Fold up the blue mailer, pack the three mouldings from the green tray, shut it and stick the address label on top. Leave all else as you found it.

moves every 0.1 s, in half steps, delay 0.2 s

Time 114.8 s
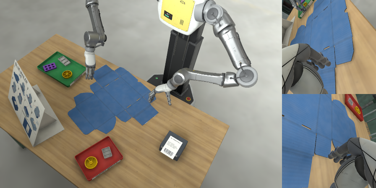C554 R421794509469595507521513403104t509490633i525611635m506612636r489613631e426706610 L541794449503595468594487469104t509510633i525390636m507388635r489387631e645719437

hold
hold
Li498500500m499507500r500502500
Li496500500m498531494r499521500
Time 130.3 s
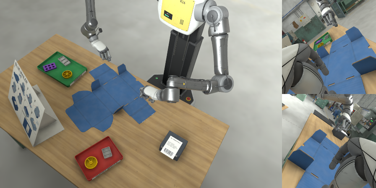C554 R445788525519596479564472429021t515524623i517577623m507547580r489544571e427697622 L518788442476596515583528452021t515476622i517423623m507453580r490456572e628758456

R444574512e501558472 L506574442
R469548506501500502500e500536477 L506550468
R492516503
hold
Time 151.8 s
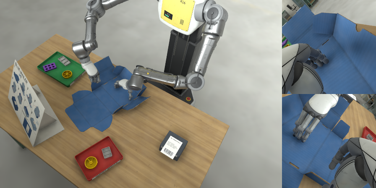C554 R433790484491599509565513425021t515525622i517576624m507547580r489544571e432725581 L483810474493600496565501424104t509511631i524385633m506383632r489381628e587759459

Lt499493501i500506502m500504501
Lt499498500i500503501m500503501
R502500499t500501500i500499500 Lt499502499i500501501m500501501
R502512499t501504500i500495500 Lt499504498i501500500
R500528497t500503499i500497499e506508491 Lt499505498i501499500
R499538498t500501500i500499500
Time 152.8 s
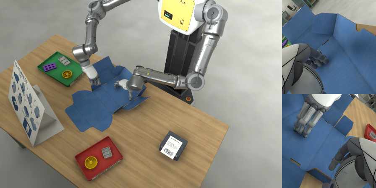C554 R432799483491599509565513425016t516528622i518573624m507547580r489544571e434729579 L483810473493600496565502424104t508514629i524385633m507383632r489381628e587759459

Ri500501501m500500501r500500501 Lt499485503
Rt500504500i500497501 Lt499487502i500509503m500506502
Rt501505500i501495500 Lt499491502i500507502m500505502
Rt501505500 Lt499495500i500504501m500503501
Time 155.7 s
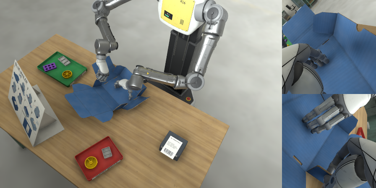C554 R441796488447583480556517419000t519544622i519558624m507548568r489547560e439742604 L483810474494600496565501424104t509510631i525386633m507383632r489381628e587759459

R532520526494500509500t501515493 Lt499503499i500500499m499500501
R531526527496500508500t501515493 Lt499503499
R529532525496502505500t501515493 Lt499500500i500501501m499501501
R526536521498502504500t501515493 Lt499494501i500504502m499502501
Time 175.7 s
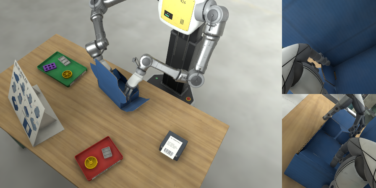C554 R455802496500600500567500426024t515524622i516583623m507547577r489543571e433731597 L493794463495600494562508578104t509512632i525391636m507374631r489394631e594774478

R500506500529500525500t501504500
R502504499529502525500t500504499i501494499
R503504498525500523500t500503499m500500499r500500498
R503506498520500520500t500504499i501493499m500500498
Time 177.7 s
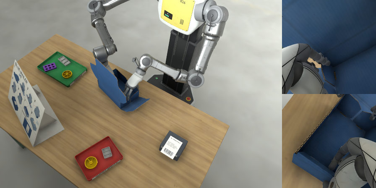C554 R453805497476593526562536430013t517531622i518573623m507547573r489545564e433728582 L493794463495600494562508578104t508512632i525391636m507374631r489394631e594774478

R507524490501498502500t501508498i501495499m500500507r500499506
R504518495t502521494i502485495m500500504r500499503
R500512500500500500500t503531490i504476489m500501500r500500499
Rt503532489i504478489m500500497
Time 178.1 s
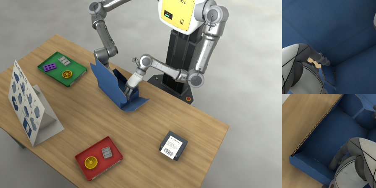C554 R453806495475593527562537431016t516526622i518571622m507547577r489544569e434729580 L493794463496600494562508578104t509511633i525391636m507374631r489394631e594774478

Rt503529490i503483492m500500497
Rt503528491m500500497r500501497
R508510497t503527491m500500497
Rt503527491m500500497r500501497
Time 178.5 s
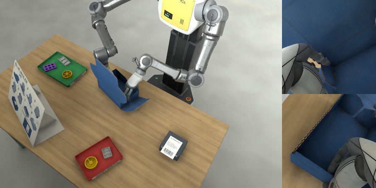C554 R453807496475593527562537431009t516530621i519564619m507547573r489544565e434729580 L493794463496600494562508578104t509511633i525391636m506374631r489394631e594774478

R506510498499500498500t503527491m500500497r500501497
R503510500491500492500t503527491m500500497
R500508503485500484500t503527491m500501498r500501498
R499508506480500480500t503526492m500501498
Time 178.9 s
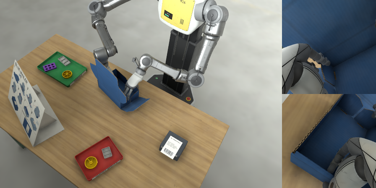C554 R453807496477594524563533430008t517531620i519564619m507547569r489546561e434729583 L493794463495600494562508578104t509512633i525391636m507374631r489394631e594774478

R499508506482500483500t502525492
R498508504490500490500t502525492
R498510504498502497500t502526492i502489494
R498512504505504504500t502526492
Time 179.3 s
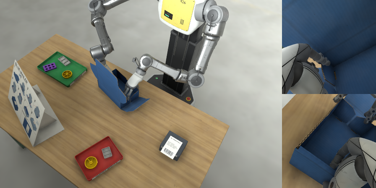C554 R453807496486598514567520428008t517531620i520561619m507550569r489548561e433730588 L493794463495600494562508578104t509512633i525391636m508374631r489394631e594774478

R500512503512504509500t502526492
R501510502514502512500t502525492
R501510502513502510500t502524492
R503510500506502505500t502524492
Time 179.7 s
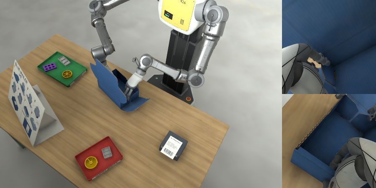C554 R452807496479595522564530430006t517534620i519562619m507549568r489547561e433729584 L493794463495600494562508578104t509512633i525391636m507374631r489394631e594774478

Rt502523492
Rt502523492
Rt502523492
R503508500t502524491i503487494
R502502499t502525491
R502498499t502525491i502486493
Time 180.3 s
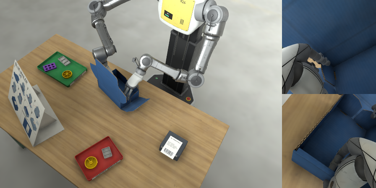C554 R452807496477594525563534430005t517534620i520562619m507548567r489547560e434729583 L493794463495600494562508578104t509512633i525391636m507374631r489394631e594774478

Rt502524491
Rt502524490
Rt502524490
Rt502524490
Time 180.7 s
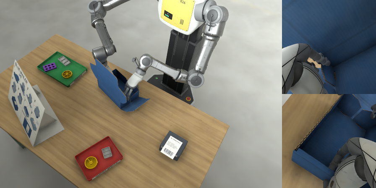C554 R452806497477594525563534430004t517535621i519562619m507549568r489547560e433729583 L493794463495600494562508578104t509512632i525391636m507374631r489394631e594774478

Rt502524490
Rt502524490
Rt501521491i502489494 L504514499i500499500r499499500
Rt501518493i501492496 L506506501t500501500i500495498m500510503r499494499
R502502499t501515495i501494498 L507492502509500496500t500501499i500494498r500491499
R502502499t501514496i501496499 L504466505508502497500t499507496i500486494m500505500r500487496e485488487
Rt500512496 L497446515507506500500t499509495i500486493m500497496r500487494e475484484
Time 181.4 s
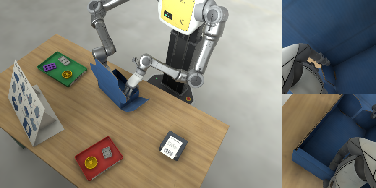C554 R452806496477594525563534430005t517535621i519563619m507549567r489547560e433729583 L493794463496600495562506578104t508513632i525390635m507379632r488389630e594774477

Rt500512496i500497499 L481444545508518504500t499511495i500487492m500490493r500490494e470488493
Rt500511496 L467452573510528507500t499511495i500489491m500490493r500490494e467494503
Rt500511497i500498500 L460456583512532509500i500493494r500493495e465494507
Rt500510497 L463464573512528509500i500496496r500495497e470494507
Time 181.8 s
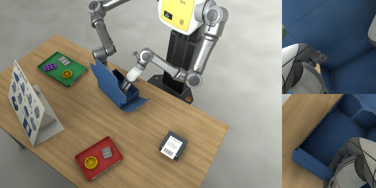C554 R452806496477594525563534430005t517535621i519563619m507549567r489547560e433729583 L489783472494600501571504570104t507524627i524375628m507373627r488375624e589772476

Rt500510497 L480480540508516507500t500502499
Rt501514496i501494499 L497494512
Rt501514496
Rt501513496 L503500498500500500500
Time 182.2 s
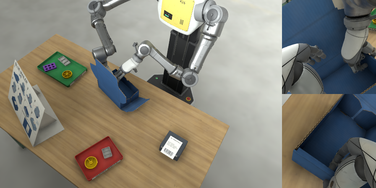C554 R452806496477594525563534430005t517535621i520563619m507549568r489547560e433729583 L483778483490599508580503560104t507527625i525371624m507370624r488370621e585771477

Rt501513496
Rt500513496i500495499
Rt500513496 Lt500498501i498503502m499512503r500504501
Rt501513496 Lt501492504i495508506m498547499r499529505
Rt501513496 Lt502486507i493514509m499573476r499572488
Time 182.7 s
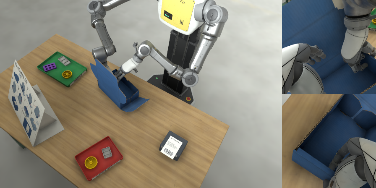C554 R452806496477594525563534430005t517535621i519562620m507549568r489547560e433729583 L484778482490599508580503560104t507527625i524372625m507372625r488371621e585771477

Rt501513496 Lt502485507i494514508m501565460r500579459
Rt501513496 Lm502537459r501554452
Rt501513496 Lr501518463
Rt501513496 Lm500503491r501503488
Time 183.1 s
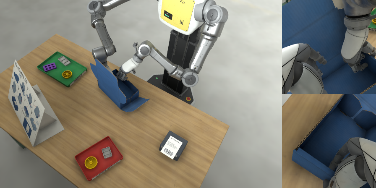C554 R452806496477594525563534430005t517535621i519562620m507549568r489547560e433729583 L484778482490599508580503560078t508512632i517386634m506449591r488454588e585771477

Rt501513496 Lm500501496r501501493
Rt501513496 L498500511501502502500t501495501i500502501r501500496e498496494
Rt501513496 L489510541500504507500t501492501i499506501e497494490
Rt501513496 L479518569500506510500t502489501i500509501e492496496
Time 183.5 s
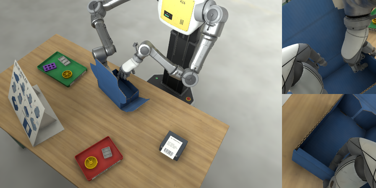C554 R452806496477594525563534430004t517535621i519562620m507549568r489547560e433729583 L483778483490599508580504560073t509509633i517388634m506453580r489457573e585771477

Rt501513496i501496499 L478520580500506510500t502490500i500510500e488494497
Rt501513496 L476520581501508512500t500497500i500505500e486500511
Rt500513496 L477522578503508510500t501497500i500505500e487512530
Rt500513496 L480524573503508510500t500497500i500504500
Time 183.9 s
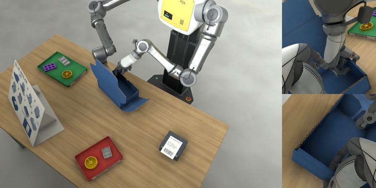C554 R452806496477594525563534430004t517535621i520562620m507549567r489547560e433729583 L478782499483598508582510556055t511497634i516399635m506453580r489457571e582770477

Rt500513496 L486532551t500501500i500501500
Rt500513496 L493540528501502504500t500499500i500501500
Rt500513496 L500538510t500496500i500506500
R503504500t500513496 L503532500t500501500i500501500
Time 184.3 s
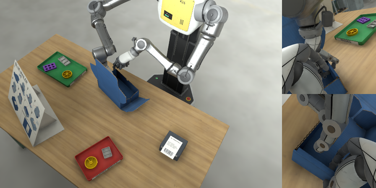C554 R452806496477594525563534430004t517535621i520562620m507549568r489547560e433729583 L474789511478597510584514553054t511497634i516402635m506453580r489457571e582774484

R503508500t500513496 L503526498t500499500
R503510500t500513496 L502530499
R503512500t500513496 L500536497i500501501
R502514499t500513496 L500540497e502500496
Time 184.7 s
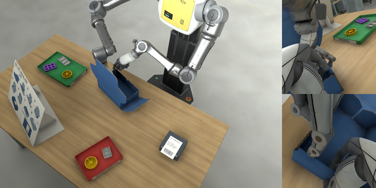C554 R452807497477594525563534430003t517535621i520561620m507549567r489547560e433729583 L474792512474596509583518552052t511496634i516402635m506453580r489457571e585775485

R503512498t501513497 L499544496i499502501
R503512498t501513497 L498548494i499504501
Rt501513497
R502512496t501513496 Li499505501
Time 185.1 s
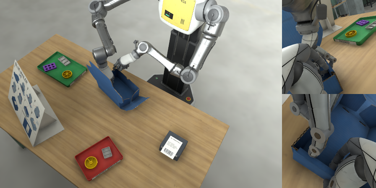C554 R452808497477594525563534430002t517536621i520559619m507548567r489547560e434729583 L474793512471595507583521552052t511495634i517400635m506453580r489457571e586776485

Rt501513496 Li499507502
Rt501513496
Rt501513496 Li499508502
Rt501513496 L495544494508500481500i499508501
Rt501513496 L495540494i499509501
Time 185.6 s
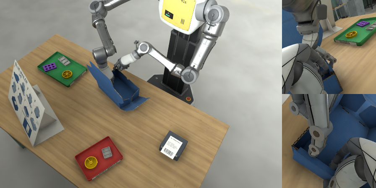C554 R452808497477594525563534430002t517536621i520559619m507548567r489547560e434730583 L474793512469595507582523552052t511495634i516400636m506453580r489457571e587776485

Rt501513496 L496526491i500510501
Rt501513496 L494512492
Rt501513496 L495500494i500510501
R502510499t501513496 L498494497i500509501
Rt501513497 L500502497i500508500
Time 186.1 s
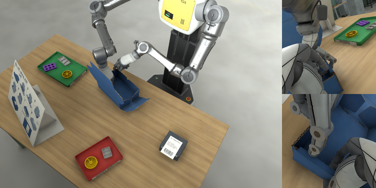C554 R452808497476594525563534430002t517535621i520559619m507549567r489547559e434730582 L474792511472596508583519552051t511495634i516403636m506453580r489457571e585775485

Rt501513497 L500512497i500506500
Rt501513497 L503520498
Rt501513496 L503526498i501505500
R502510499t501513496 L502530499i501505500
